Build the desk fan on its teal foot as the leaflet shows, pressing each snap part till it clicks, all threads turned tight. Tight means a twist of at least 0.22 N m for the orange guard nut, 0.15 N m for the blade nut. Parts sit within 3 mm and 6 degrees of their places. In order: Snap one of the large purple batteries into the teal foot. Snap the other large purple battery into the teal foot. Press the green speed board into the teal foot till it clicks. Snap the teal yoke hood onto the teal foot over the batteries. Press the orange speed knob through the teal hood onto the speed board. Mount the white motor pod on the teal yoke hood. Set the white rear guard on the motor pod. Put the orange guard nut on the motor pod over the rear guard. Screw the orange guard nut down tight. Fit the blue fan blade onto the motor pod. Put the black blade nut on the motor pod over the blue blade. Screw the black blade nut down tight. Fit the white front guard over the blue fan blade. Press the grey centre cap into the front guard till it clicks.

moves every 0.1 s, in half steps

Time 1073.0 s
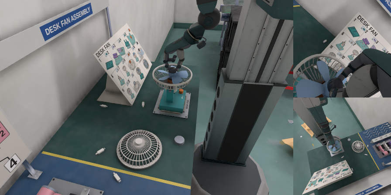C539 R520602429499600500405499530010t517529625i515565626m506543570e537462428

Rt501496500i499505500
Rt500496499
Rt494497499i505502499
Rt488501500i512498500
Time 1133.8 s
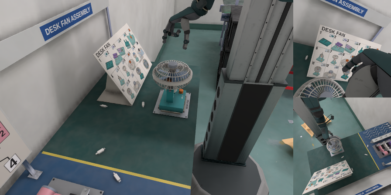C539 R520574430482596479424500565055t515499624i515594625m506544574e545437428

hold
hold
hold
hold
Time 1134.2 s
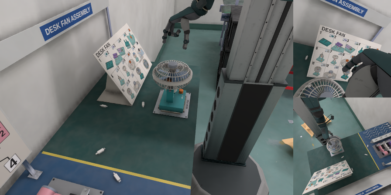C539 R520574430482596479424500565055t515499624i515594625m506544574e545437428

hold
hold
hold
hold
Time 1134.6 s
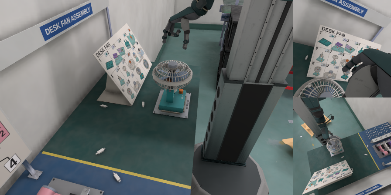C539 R520574430482596479424500565055t515499624i515594625m506544574e545437428

hold
hold
hold
hold
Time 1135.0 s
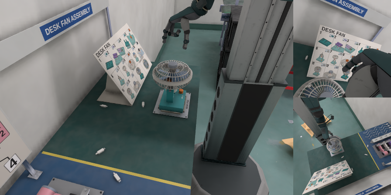C539 R520574430482596479424500565055t515499624i515594625m506544574e545437428

done
